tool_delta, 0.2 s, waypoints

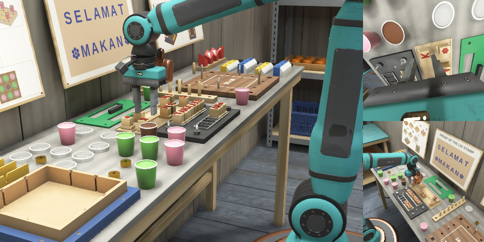R -104 386 1279, 1 100 0, -90 0 43, 39. Camera 455, 0 31 95, 100 1 0

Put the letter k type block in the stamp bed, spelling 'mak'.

R505505504500501500500
